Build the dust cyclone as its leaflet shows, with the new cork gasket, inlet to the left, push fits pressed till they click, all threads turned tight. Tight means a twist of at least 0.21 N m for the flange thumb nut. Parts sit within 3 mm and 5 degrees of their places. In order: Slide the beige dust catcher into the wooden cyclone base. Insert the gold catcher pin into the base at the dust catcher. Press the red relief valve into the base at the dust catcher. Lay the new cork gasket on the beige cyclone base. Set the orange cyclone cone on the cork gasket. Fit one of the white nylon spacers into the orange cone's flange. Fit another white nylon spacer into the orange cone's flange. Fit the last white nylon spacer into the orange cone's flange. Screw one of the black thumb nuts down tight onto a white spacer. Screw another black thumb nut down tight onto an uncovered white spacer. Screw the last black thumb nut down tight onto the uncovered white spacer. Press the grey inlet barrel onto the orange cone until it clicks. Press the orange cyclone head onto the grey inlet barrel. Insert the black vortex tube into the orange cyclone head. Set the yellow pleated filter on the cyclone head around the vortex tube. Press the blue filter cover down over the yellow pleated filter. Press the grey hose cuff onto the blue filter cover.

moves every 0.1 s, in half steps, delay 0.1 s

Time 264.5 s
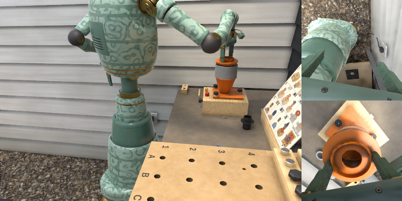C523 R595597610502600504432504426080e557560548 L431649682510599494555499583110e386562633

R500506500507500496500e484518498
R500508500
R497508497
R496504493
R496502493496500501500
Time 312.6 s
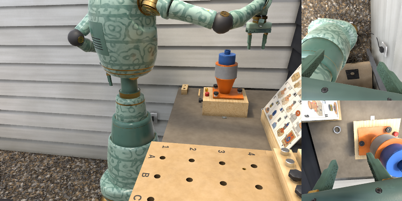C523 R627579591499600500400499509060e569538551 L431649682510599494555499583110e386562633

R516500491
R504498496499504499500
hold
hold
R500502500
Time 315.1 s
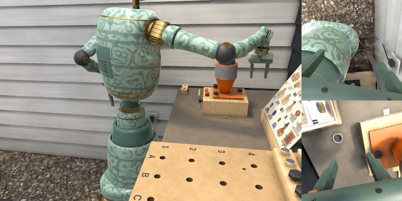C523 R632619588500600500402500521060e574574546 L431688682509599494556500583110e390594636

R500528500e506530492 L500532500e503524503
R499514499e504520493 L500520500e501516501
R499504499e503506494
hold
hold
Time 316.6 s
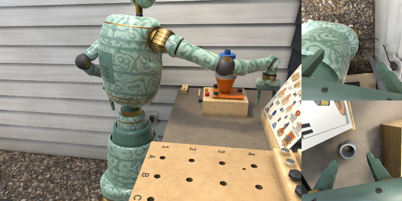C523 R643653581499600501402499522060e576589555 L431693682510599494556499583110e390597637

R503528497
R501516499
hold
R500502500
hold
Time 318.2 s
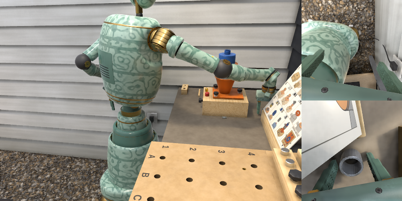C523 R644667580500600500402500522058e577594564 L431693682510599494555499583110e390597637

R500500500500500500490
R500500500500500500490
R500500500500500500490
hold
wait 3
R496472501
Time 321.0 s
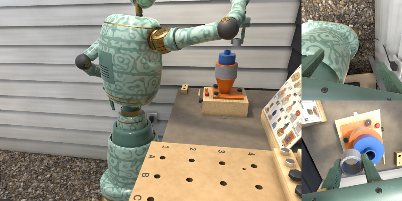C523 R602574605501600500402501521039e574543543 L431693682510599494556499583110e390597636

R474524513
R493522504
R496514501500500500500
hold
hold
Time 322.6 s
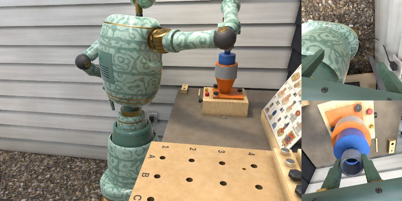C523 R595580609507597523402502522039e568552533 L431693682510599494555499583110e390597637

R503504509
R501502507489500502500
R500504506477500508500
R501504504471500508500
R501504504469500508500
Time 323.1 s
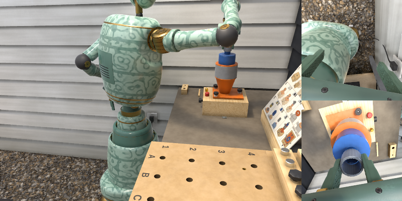C523 R595582610503599513402501521039e571550537 L431693682510599494556499583110e390597636

R501504501477500505500
R500506500
R500508497
R500510497
R499510499
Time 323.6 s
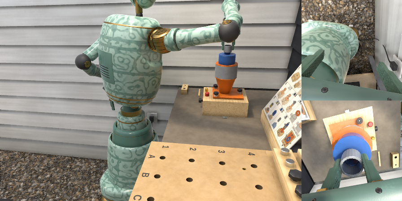C523 R595584610500600500402500521039e575547544 L431693682510599494555499583110e390597636

R500508500
R500508500
R500508500
R500506500
hold
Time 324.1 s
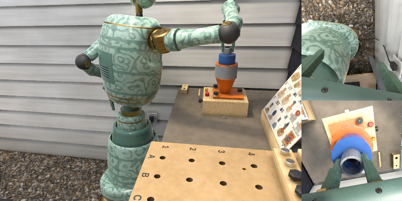C523 R595586610500600500402500521039e575548544 L431693682510599494555499583110e390597636

hold
R500508500
R500514500
R500520500
R499526499
R501526499
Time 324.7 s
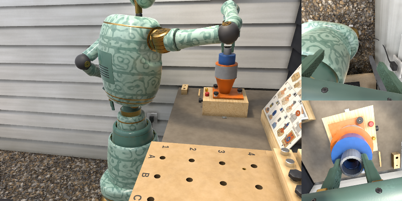C523 R595586610501600500402501521039e575549543 L430693682510599494556499583110e390597637

R501526499
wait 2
R501514499
R499504499500500500500
R499502499
R499500499499500499513
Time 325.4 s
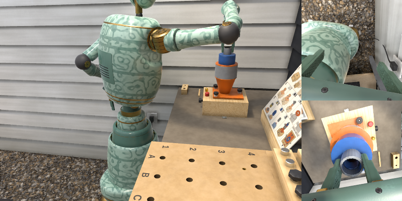C523 R595586610500600501402500521039e575549543 L431693682510599494556499583110e390598637

hold
R500502500
hold
hold
hold
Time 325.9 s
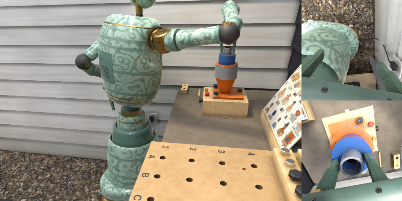C523 R595587610501600500402501521052e575549543 L431693682510599494556499583110e390597636

R499470499
R490444498
R453440503
R416452505500500500522
R398468505
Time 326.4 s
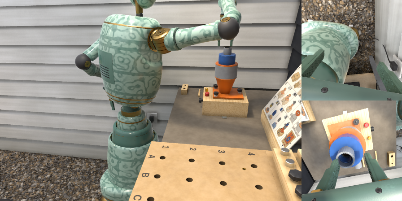C523 R589576611501600500402501521054e574544544 L431693682510599494555499583110e390597636

R399478504499500501512e478448491
R419486505e469434491
R440490504e468438492
R467496500e479466492
R489498500
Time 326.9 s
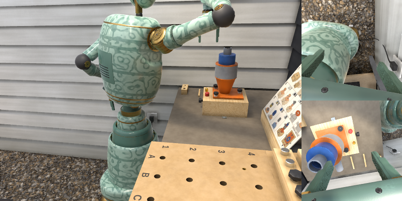C523 R568571612501600500402501521079e568531542 L431693682510599494555499583110e390597637

hold
hold
R502500511503512497484
R505500523506526492460
R507500537509540489462
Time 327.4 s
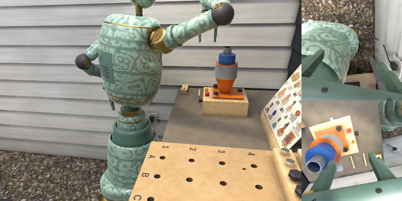C523 R568572614502600501404502527052e567529542 L431693682510599494556499583110e390597637

R507502545510552485460
R508516550509562480500
R511536547508570476500
R512570536506572475500
R508598520502570476500
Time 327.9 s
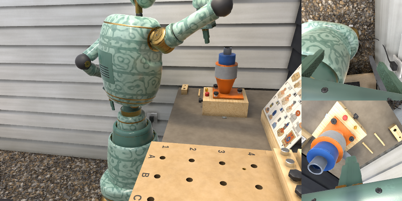C523 R571577625521598501433513573000e568521552 L431693682510599494556499583110e390597636

R507612510499568476500
R505614509498566477500
R503610506494564479500
R504598502493560481500
R516580491493546487500e515528580
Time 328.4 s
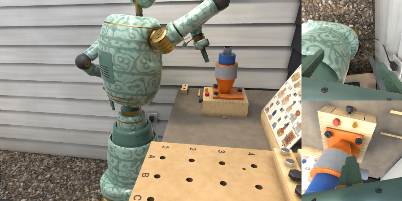C523 R573606628536591479491526596000e572517578 L431693682510599494555499583110e390597636

R529556478496528493500
R535534470499512496500
R531518471
R519506482
R506502495500500500500
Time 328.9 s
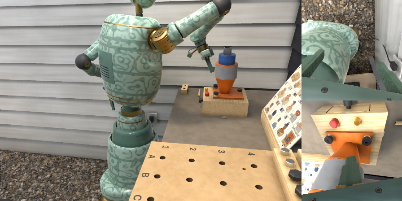C523 R580618622536588470510529595000e576523585 L431693682510599494556499583110e390597637

hold
hold
R500498500
R504498496e505508490
R507498493e508512482
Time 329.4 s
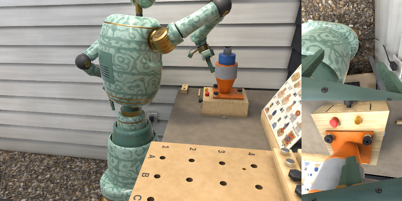C523 R580617622536588470510529595000e576523585 L431693682510599494556499583110e390597637

R506498495e509516483
R504498496e507516487
R503500497
R504500496
R506500495
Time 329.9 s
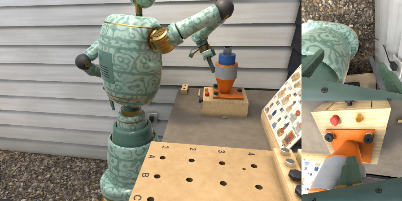C523 R581617621536588470510529595000e578527581 L431693682510599494555499583110e390597637

R507500493
R507500493
R509500492
R509500492
R512500492e506512486
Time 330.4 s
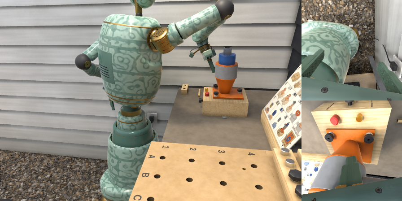C523 R582617620535589470510528595000e578527580 L431693682510599494555499583110e390597637

R514500492e508516485
R501500499500500500500e497494506
R503502500
hold
hold
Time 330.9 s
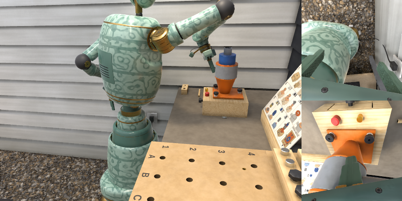C523 R581617620534589470510528595000e578527579 L431693682510599494556499583110e390597637

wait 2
R487500512499500496500
R467496526
R441476531
R427452525500500500540
R427446516499500501540
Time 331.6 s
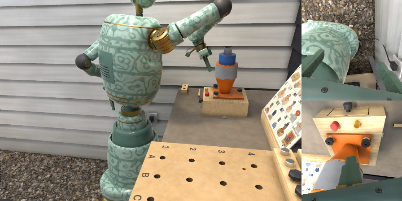C523 R575615625536588470511528595000e576523587 L431693682510599494556499583110e390597637

R435450512499500501540
R450460511500500500540
R463470507500500500540
R479484504e491492505
Re503502500
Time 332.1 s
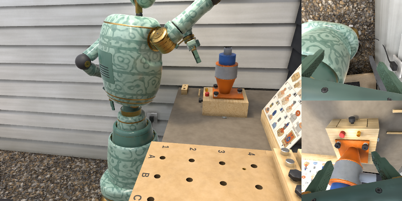C523 R559603629536588470510528595080e566511595 L431693682510599494556499583110e390597637

hold
hold
hold
hold
hold
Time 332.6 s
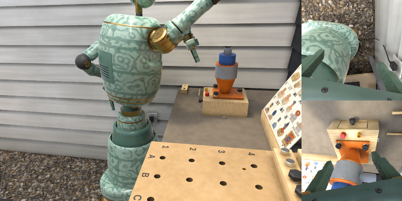C523 R559603629536588470510529595080e567511594 L431693682510599494556499583110e390597637

R499500501
hold
hold
hold
hold
hold
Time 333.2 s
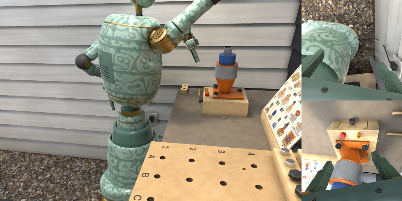C523 R559603629536588470510529595080e567511595 L431693682510599494556499583110e390597637

hold
hold
hold
hold
hold
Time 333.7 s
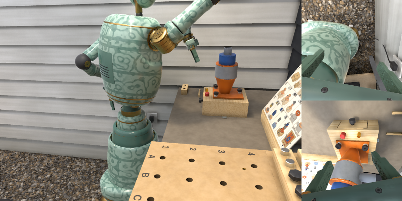C523 R559603629536588470510529595080e567511595 L431693682510599494556499583110e390597637

done
